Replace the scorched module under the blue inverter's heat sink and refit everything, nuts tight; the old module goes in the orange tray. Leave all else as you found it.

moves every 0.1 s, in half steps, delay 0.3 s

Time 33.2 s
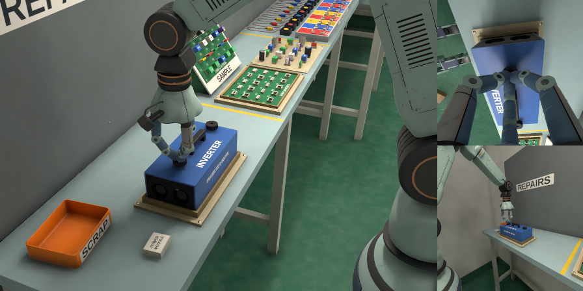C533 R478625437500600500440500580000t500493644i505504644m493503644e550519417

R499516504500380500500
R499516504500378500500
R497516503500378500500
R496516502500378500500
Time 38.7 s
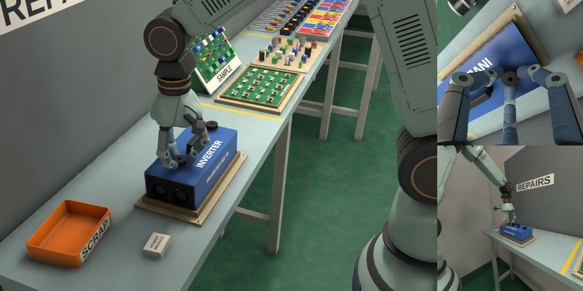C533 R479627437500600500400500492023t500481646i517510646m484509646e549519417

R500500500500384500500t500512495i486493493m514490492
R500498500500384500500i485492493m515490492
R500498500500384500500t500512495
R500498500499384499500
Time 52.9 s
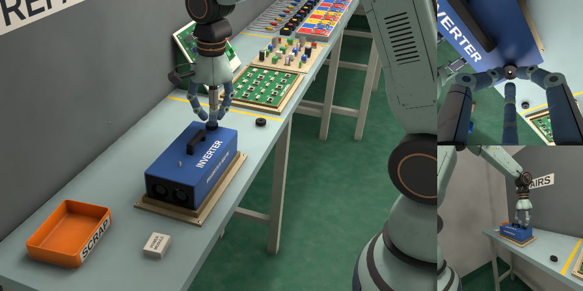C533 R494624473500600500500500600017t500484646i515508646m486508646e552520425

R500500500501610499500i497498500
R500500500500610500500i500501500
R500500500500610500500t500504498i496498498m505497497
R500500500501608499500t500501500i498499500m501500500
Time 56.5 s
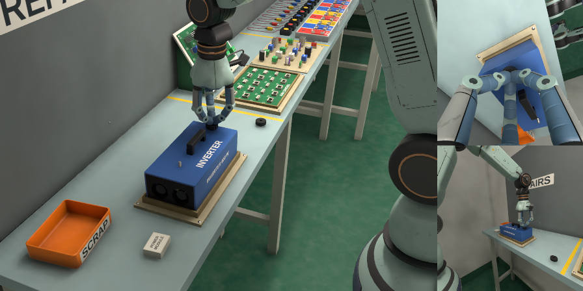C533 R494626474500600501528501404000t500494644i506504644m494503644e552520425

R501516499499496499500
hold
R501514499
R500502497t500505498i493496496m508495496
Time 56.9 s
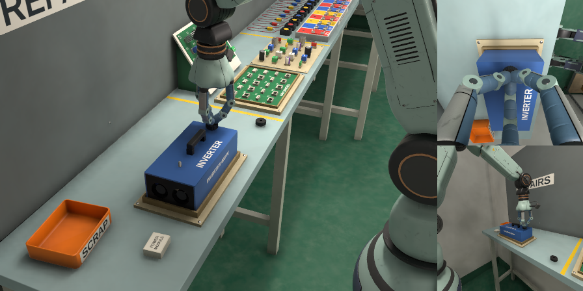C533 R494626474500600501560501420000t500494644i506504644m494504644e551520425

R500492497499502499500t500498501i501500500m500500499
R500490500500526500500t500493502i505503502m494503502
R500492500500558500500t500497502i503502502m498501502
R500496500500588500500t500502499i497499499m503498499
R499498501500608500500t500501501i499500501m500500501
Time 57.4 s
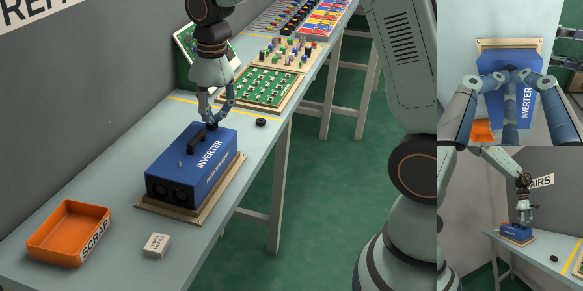C533 R494625473500600500557500418000t500492645i507504645m493504645e552520425

R500500500500616500500t500504498i495497497m505497497
R500500500500616500500t500498501i502501501m499501501
R500500500501618499500t500499501i501500501m499501501
R500500500501618499500t500499501
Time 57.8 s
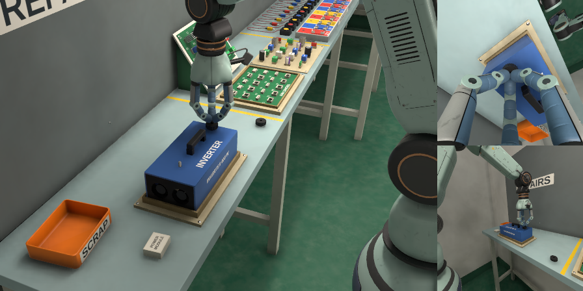C533 R494624473500600500492500400002t500491646i508505646m492504646e552519424

R500502500500618500500
R500500500500618500500
R500500500500618500500
R500500500500618500500
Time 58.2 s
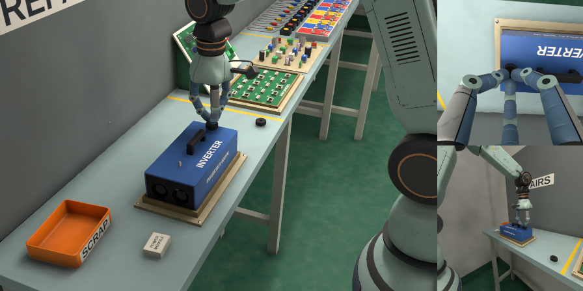C533 R494624473500600500417500444004t500490647i509505646m492505646e552519424

R500500500500618500500
R500500500501618499500
R500500500501618499500
R500500500500618500500
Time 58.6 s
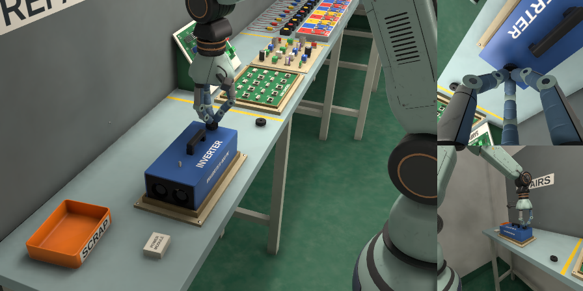C533 R494624473500600500404500528004t500490647i509505647m492505647e552519425

R500500500500618500500
R500500500500618500500
R500502500501618499500
R500502500501618499500
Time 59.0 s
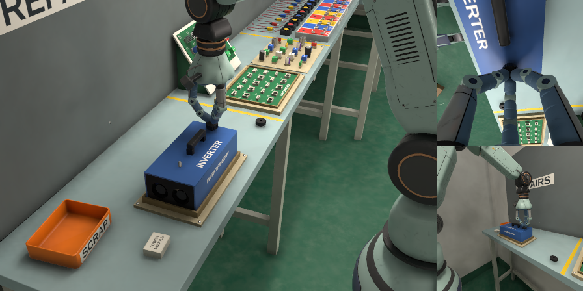C533 R494624473500600500462500592004t500490647i509505647m492505647e552519425

R500500500501618501500
R500500500501618501500
R500500500500620500500
R500500500501618499500
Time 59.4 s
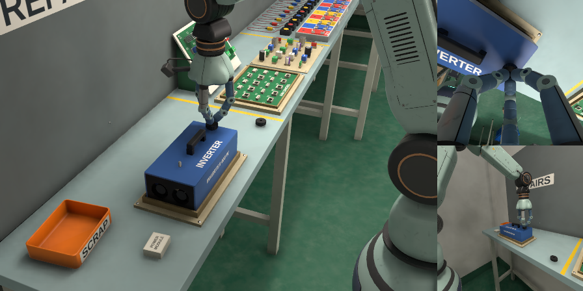C533 R494624473500600500547500588004t500490647i509505647m492505647e552520425

R500500500501618499500
R500500500500616500500
R500508500500600500500
R500514500500572500500
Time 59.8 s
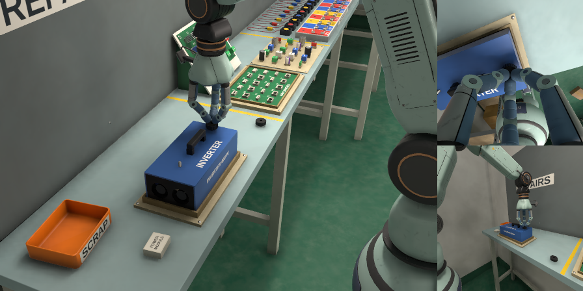C533 R494624473500600500598500519004t500490647i509505647m492505647e552519425

R500518500500512500500
R500520500500454500500
R500520500499414499500
R501520499499390499500t500499501
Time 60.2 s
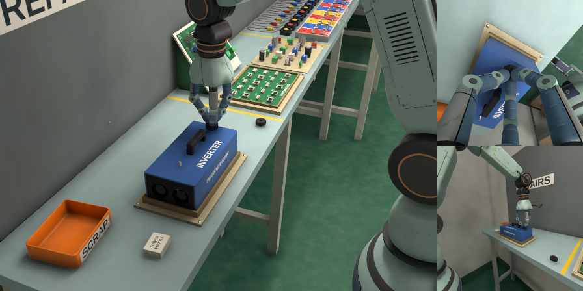C533 R494625473499600500591500458003t500491646i509505646m492505646e552520425

R501520499499380499500t500498501i501500501m499500501
R501520499499380499500
R501520499499378499500
R501520499499378499500
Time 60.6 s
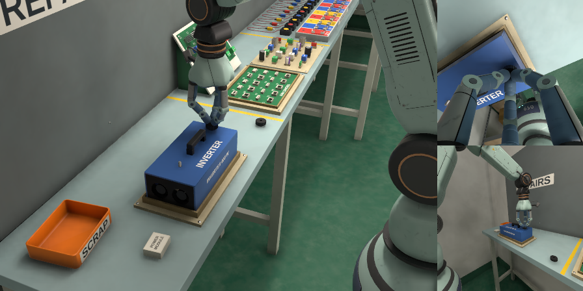C533 R494625473499600500597501522003t500491646i508505646m492505646e552520425

R503520500499380499500
R503520500499380499500t500498502i502501502
R503520500499380499500
R503520500499380499500t500498502m499501502
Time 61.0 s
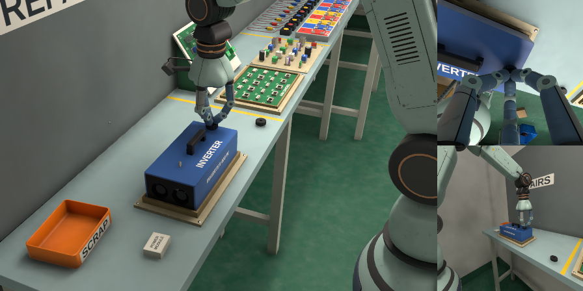C533 R494625473500600500544500590003t500491646i508505646m492505646e552520425

R503520500499378499500
R501520501500378500500t500497502
R501522501500378500500
R501522501499378499500i503501502
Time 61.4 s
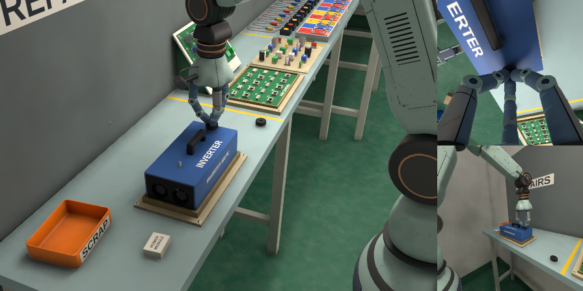C533 R494625473499600500459500591003t500491646i508505646m492505646e552520425

R501522501500380497500
R501522501499380499500
R501522501499380499500t500496502
R501522501500378500500i503502502m498501502
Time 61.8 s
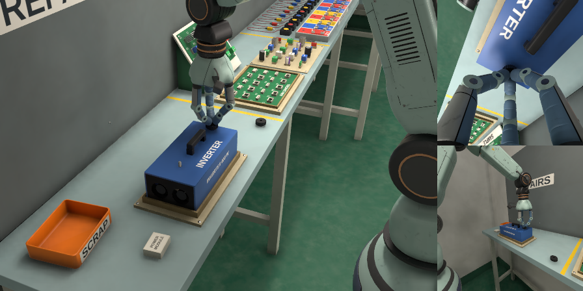C533 R494625473499600500403500524003t500491647i508504647m492505646e552520425

R501522501500378500500
R500522503499378499500
R500522503499380499500
R500522503499380499500i504502501m497502501
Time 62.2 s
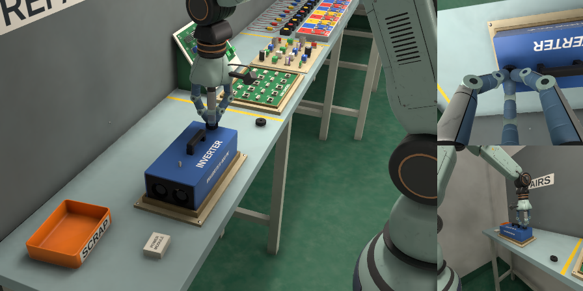C533 R494625473499600501420500440003t500491647i508504647m492505647e552519425

R500522500499378499500
R500522500499382499500t500495502
R500520500499400499500
R500520500499420499500i503501502m497501502
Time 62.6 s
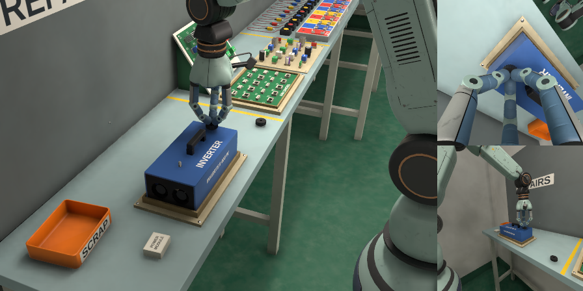C533 R494625473500600500496500400003t500491646i508505646m492505646e552520425

R500520500499452499500m496501502
Rt500494503
Ri504501503
Rt500493503m496501503
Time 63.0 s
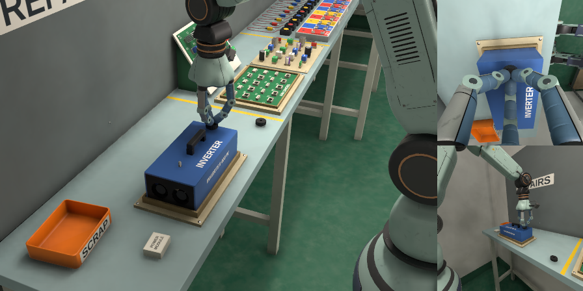C533 R494625473500600500558500419003t500491646i508506646m492505646e552520425

R500518500t500489503i508503503m492503503
R500506500t500488503
R500496500500504500500t500487503i509504503m491504503
R500494500500528500500i508504502m492504502
R500494500500558500500t500507499i499499500m501500500
R500496500500586500500t500510496i491496496m509496496
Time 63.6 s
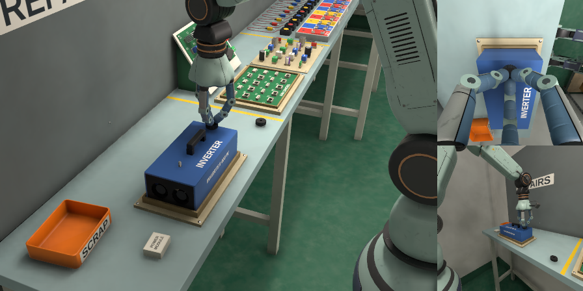C533 R494625473500600500560500420008t500487647i510505647m490505647e552520425

R500500500500606500500t500509498i493497498m507497498
R500500500501616499500t500506497i492496496m508496496
R500500500501618499500t500508496i490494494m510494494
R500500500500618500500t500501499i498499499m502499499
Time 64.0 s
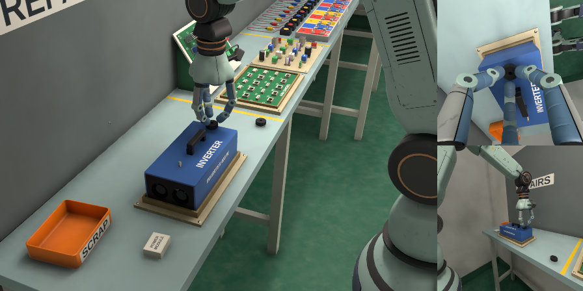C533 R494624473500600500524500403014t500485648i513507648m487507648e552519424

R500500500500618500500t500504498i494497497m506497497
R500500500500618500500t500500501i499500500m501500500
R500502500500618500500t500502499i496498498m503499498
R500500500501618499500t500500501i499500500m501500500
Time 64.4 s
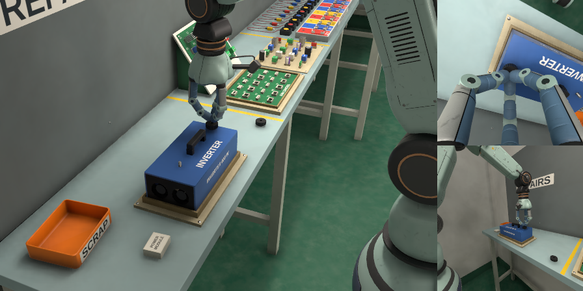C533 R494624473500600500441500420000t500491644i506503644m494503644e552519424

R500500500501618499500t500499501i500501501m500501501
R500500500500618500500t500501500i499500500m501500500
R500500500500618500500t500499501i502501501m498501501
R500500500500618500500t500500501m499501501
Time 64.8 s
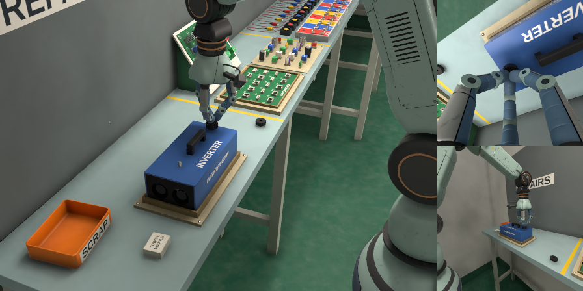C533 R494624473500600500400500496000t500491645i507503645m493503645e552519424

R500502500500620500500i501501501
R500502500500618500500
R500500500501616499500
R500500500501616499500
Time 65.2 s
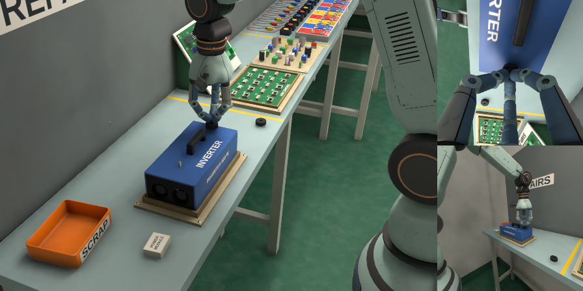C533 R494623473500600500434500575003t500490646i508504646m492504646e552519424

R500500500500618500500
R500500500500618500500
R500500500501618499500
R500500500501618499500
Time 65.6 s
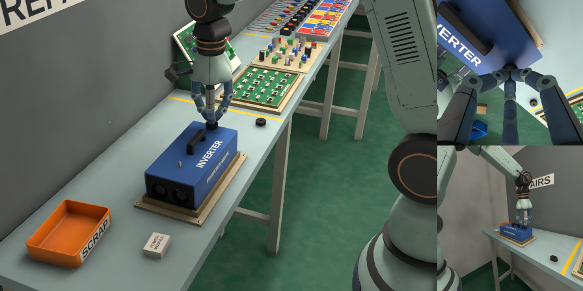C533 R494624473500600500516500599004t500490647i509505647m491505647e552519425

R500500500503620500500
R500500500503618500500
R500502500500614500500
R500508500500598500500
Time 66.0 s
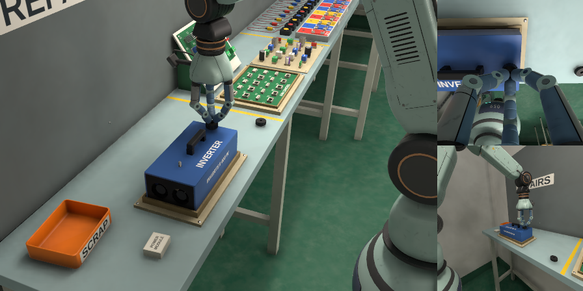C533 R494624473500600500587500550004t500490647i509505647m491505647e552519425

R500514500500570500500
R500516500500514500500
R500520500500456500500t500499500
R500520500499414499500
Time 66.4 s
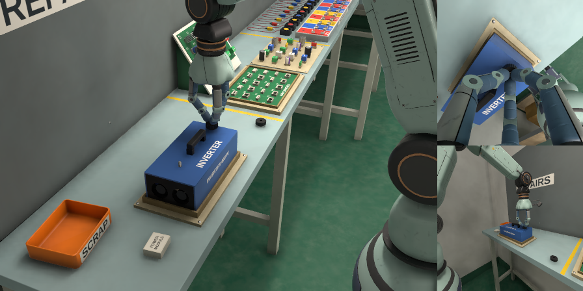C533 R494624473500600500595500470004t500490647i509505647m491505647e552519425

R501520499499390499500
R501520499499382499500i501500501
R501520499499380499500
R500520500499378499500t500499501
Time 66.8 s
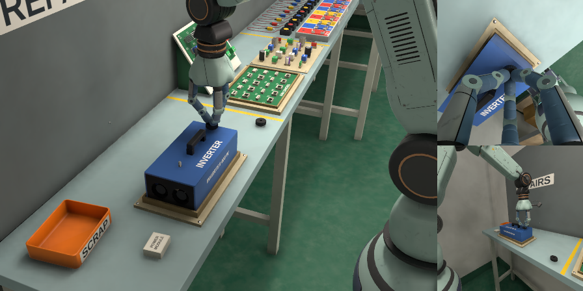C533 R494625473499600500600501490003t500491646i508505646m491505646e552520425

R501520499499378499500
R501520499499380499500t500503498i495497497m506498497
R503520500499378499500t500507496i490494494m510495494
R503520500499380499500t500509496i489493493m512494493
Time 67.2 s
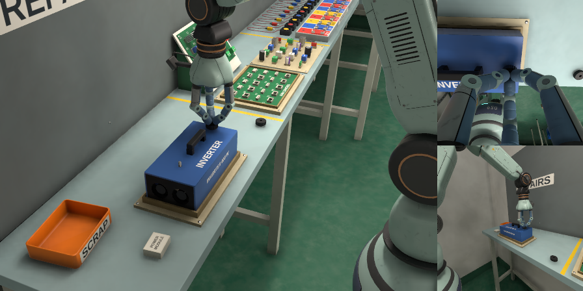C533 R494625473500600500571500570003t500490646i508505646m491504646e552520425

R503518503499380499500t500510495i488492492m513493492
R503516503499378499500i488492492
R502516504500378500500
R500516506500378500500
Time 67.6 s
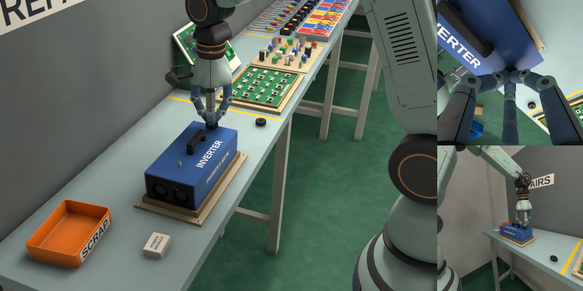C533 R494625473499600500490500600000t500492644i506504644m494503644e552520425

R499516504500378500500i488493492
R499516504500380500500
R499516504500380500500
R497516503500380500500
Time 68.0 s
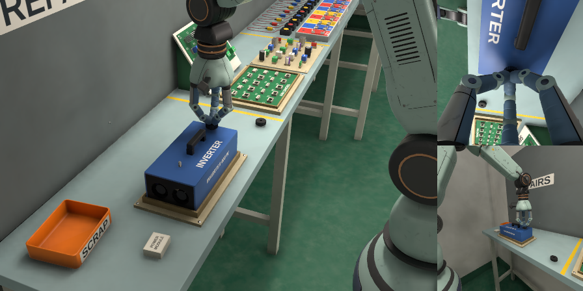C533 R494625473500600500416500555000t500493644i505503644m494503644e552520425

R497516503500378500500
R496516502500378500500
R497516500499378501500
R497516500497378500500
